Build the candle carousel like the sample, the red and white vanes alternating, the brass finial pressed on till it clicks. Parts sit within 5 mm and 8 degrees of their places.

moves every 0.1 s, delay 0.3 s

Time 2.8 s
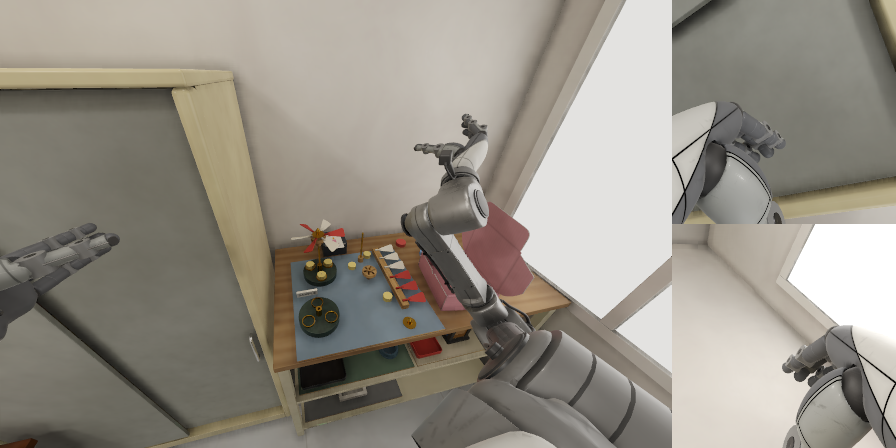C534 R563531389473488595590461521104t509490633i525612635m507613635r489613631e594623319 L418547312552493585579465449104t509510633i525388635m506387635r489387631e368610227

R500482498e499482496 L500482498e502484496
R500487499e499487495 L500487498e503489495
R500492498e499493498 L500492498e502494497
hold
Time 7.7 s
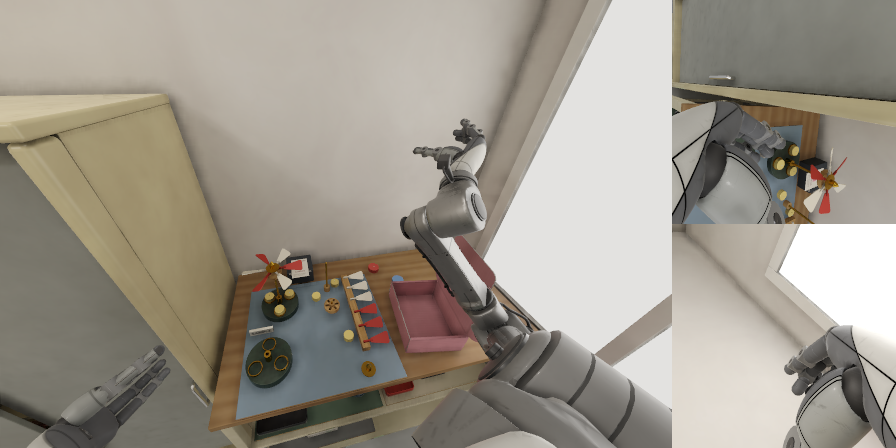C534 R563533390473488595590461521090t509490633i520612635m505580627r488584630e594624317 L419604300542501591550416478104t509510633i525388635m506387635r489387631e398641187

Rm501499495
Rm500500498r500501495
Rm500500499
Rr500500499
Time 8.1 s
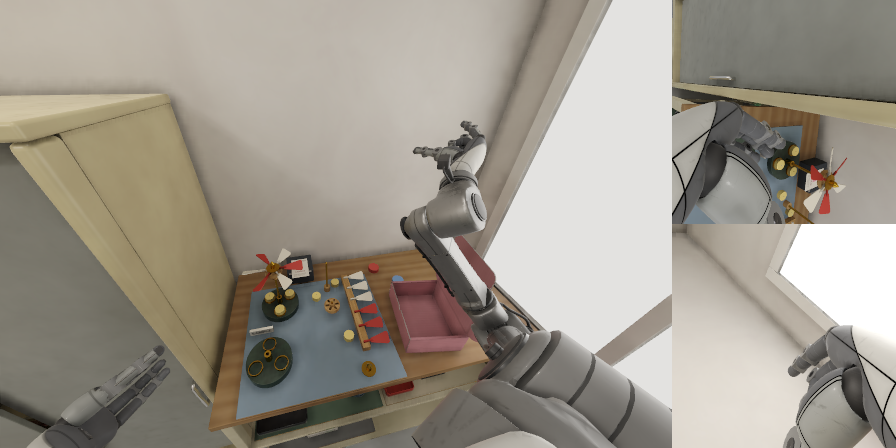C534 R563532389473488595590461521073t509490633i517612634m507547582r489543574e594624318 L420604300542501591550416478104t509510633i525388635m506387635r489387631e399641188

hold
R498500499499500499500
R494506504496499496500e500500501
R486515512491497491500e499500501
R477526520486494485500e499499501
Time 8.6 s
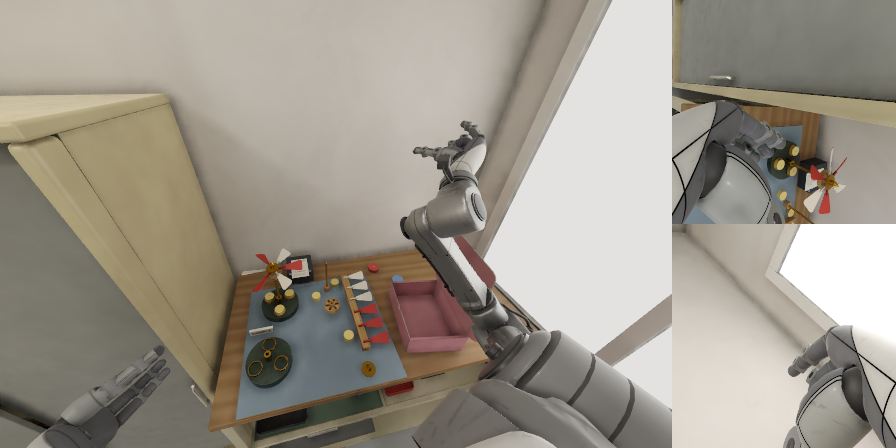C534 R563532389473488595590461521073t509490633i517612634m507547580r489543571e594624318 L420604300542501591550416478104t509510633i525388635m506387635r489387631e399641187

R468537525481491479500e500498502
R460549526477489473500e500498502
R453560524475485467500e500497503
R450570519474480463500e501497503
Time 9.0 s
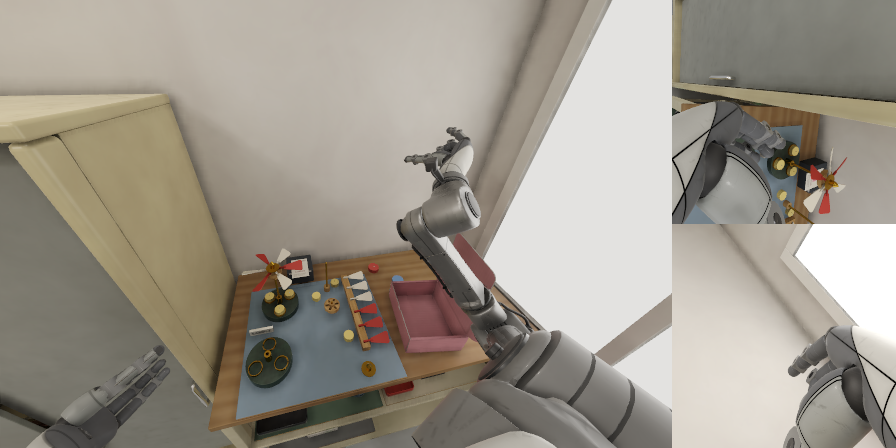C534 R557539395468503595583453530073t509490633i517612634m507547580r489543571e594624318 L420604300542501591550416478104t509510633i525388635m506387635r489387631e399641188

R449579511474476460500e502496503
R450584501475472459500e502495503
R453585491477468459500e502495503
R459583482480465462500e501496504
